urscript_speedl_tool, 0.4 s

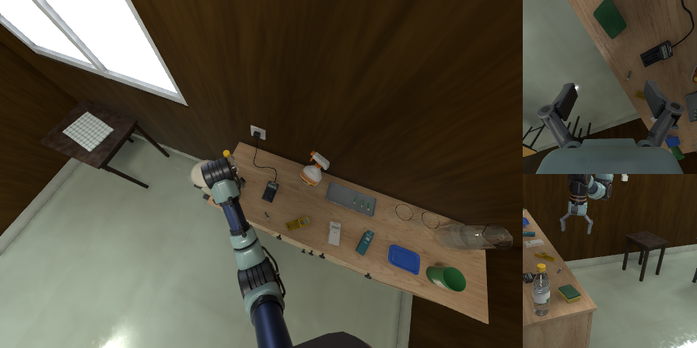R -117 664 174, -1 100 2, 77 0 64, 96. Base. Camera 1746, 0 93 36, 100 0 0

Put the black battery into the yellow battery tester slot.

speedl(in_tool([0.000, 0.000, 0.000, 0.00, 0.00, 0.00]), a=5)
rq_move(0)
set_base([0.002, -0.195, 0.288])
